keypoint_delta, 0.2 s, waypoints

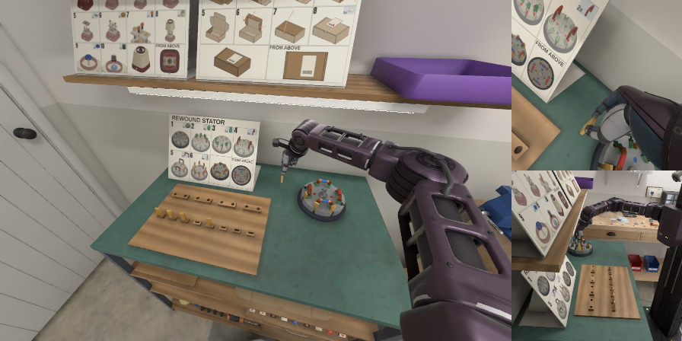R 103 413 500, -20 96 -19, 8 21 98, 6, tips 13 26 104, 14 51 105, 5 37 56, -8 35 50, -18 34 45. Base. Head -7 39. Camera 1418, 0 64 77, 100 0 0

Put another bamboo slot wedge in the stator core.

R589501512475498522490497506t500506498i501495498m500500501r500499501l500500500 B500499501 E501501
